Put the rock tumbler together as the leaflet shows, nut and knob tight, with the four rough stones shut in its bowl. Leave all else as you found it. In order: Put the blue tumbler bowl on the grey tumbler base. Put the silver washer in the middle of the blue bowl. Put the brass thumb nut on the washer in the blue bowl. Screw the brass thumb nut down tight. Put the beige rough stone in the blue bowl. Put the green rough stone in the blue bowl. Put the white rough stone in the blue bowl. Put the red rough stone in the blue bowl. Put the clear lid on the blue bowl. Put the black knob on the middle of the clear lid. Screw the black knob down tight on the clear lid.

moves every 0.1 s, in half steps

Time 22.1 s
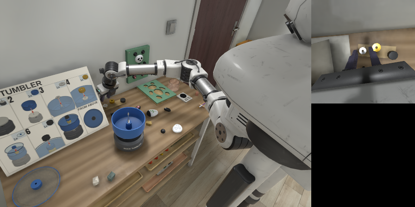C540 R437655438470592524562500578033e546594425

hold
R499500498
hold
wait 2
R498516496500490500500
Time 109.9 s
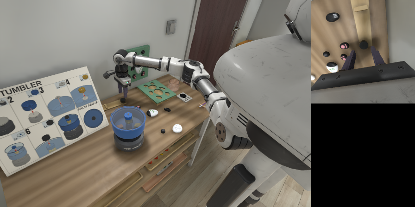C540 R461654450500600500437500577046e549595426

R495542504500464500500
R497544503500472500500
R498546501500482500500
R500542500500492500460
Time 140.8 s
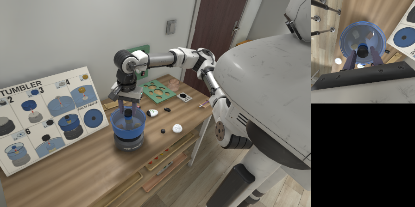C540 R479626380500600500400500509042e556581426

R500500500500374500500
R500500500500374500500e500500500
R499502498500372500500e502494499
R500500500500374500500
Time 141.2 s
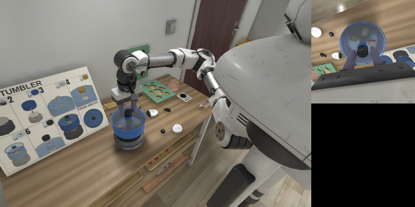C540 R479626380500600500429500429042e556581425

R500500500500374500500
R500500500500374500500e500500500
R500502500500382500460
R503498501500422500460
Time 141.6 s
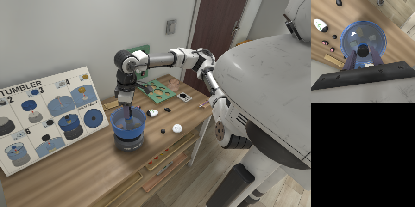C540 R479626380500600500507500400042e556581426

R500500500500466500460
R498500501500494500462
hold
hold
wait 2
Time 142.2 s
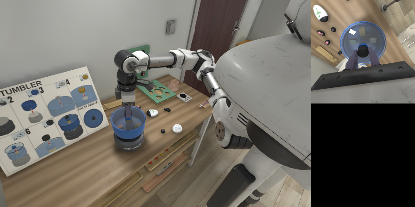C540 R479626380500600500522500402032e556583426

R500504500500550500500e505478496
R500506500500600500500
R500508500500628500500
R500510500500630500500
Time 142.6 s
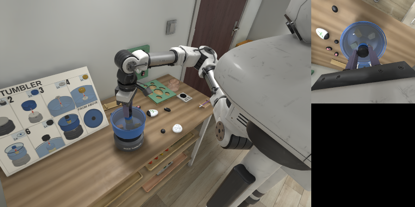C540 R479626380500600500470500405032e557577425

R499514498500630500500
R499516498500622500500
R497516499500580500500
R497516499500536500500
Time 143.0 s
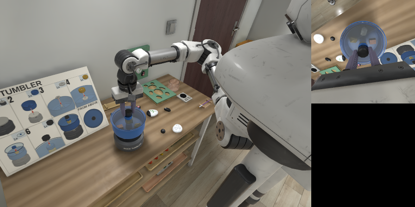C540 R479626380500600500412500452032e559570423

hold
hold
R497516499500550500500
R497516499500598500500e502482495
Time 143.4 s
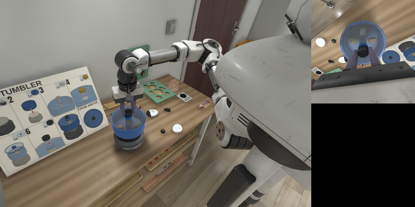C540 R479626380500600500410500457032e559569423

R497516499500626500500e499494498
R497516499500630500500e499494498
R497516499498630501500e497512503
R497516497498622501500e498504501
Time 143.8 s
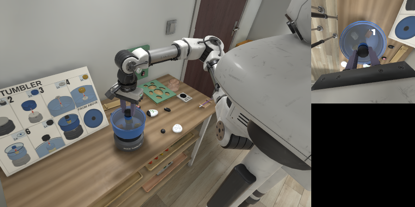C540 R479626380500600501412500548032e560567422

R497516497500582500500e498502501
R495516498500538500500e497498499
hold
hold
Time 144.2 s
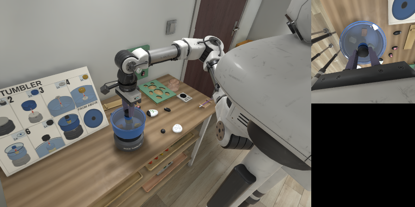C540 R480626380500600501434500575032e559566422

R496516500498542501500e498504501
R496516500498580501500e498514505
R496516500498602501500e498504501
R496516500498596501500e498504501
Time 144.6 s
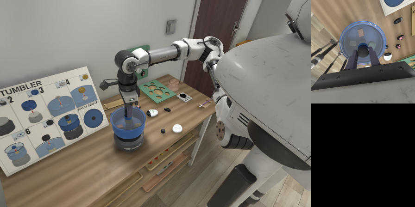C540 R479626380500600501468499595032e559567422

R496516500498566501500e498506501
R497516499500534500500e497510503
Re499506503
hold
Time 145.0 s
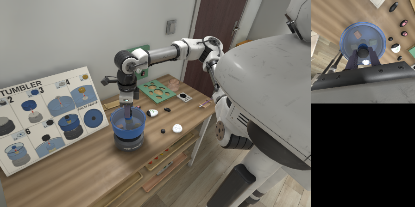C540 R479626380500600501494499600032e559567422

hold
R500508500497504499500
R500504500497502499512
R500502500497500499500
hold
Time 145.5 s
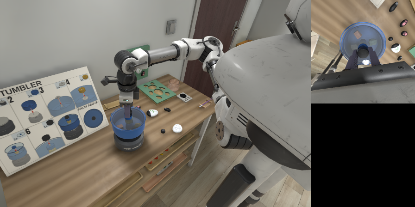C540 R479626380500600501494499600033e559567422

hold
hold
hold
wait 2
R498480501502500505500
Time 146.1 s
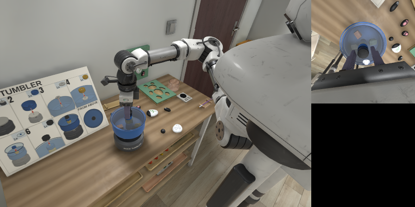C540 R479626380500600500494500600044e559567422

R502456499505500511500
R517436490507500516500e532500503
R537430481509500520500e546508505
R552434474510500522500e562498501
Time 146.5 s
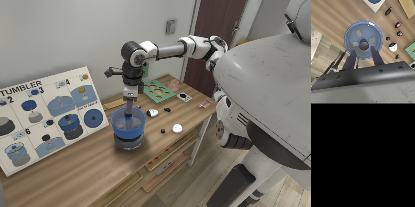C540 R482615378490599504495495600044e565566422

R558440474512500521500e567482494
R550454475510500517500
R536468482506500513500
R520486491
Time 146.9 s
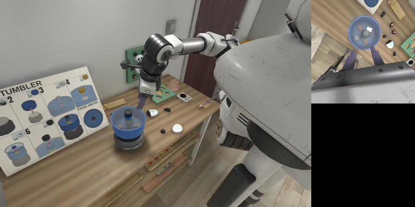C540 R492605373477597511496488599044e577564421

hold
hold
hold
hold
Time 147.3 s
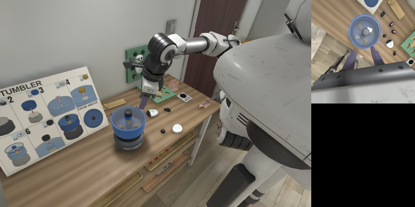C540 R493605373477597511496488599044e578564421

hold
hold
hold
hold
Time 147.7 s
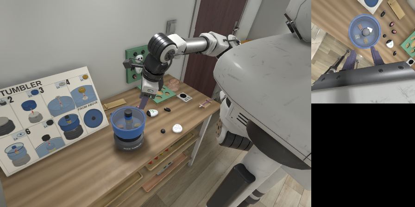C540 R493605373477597511496488599044e578564421

hold
hold
hold
hold
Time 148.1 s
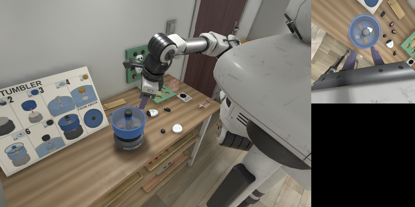C540 R493605373477597511496488599044e578564421

done
